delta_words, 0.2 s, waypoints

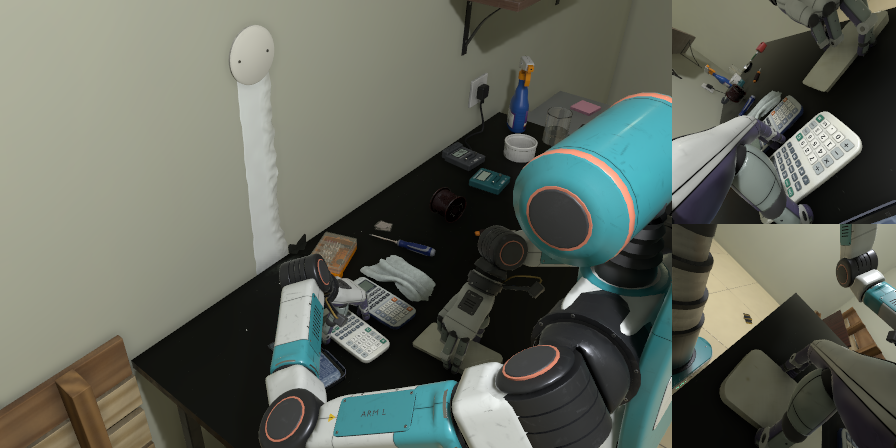R 233 945 874, -5 100 4, -65 0 -76, 74, tips 15 -3 123, 24 86 123, 7 86 123, -8 30 74, -17 31 65. L 10 943 950, -8 99 8, -73 0 -69, 88, tips 15 4 122, 24 -99 121, 7 -99 123, -8 -31 78, -18 -32 70. Camera 959, -1 59 81, 100 1 0

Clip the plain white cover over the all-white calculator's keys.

R up 6 close 15t501535497i499484500m500481496r500499496l501499496 L up 6 open 1i500499500m500500500r500500500l500500500
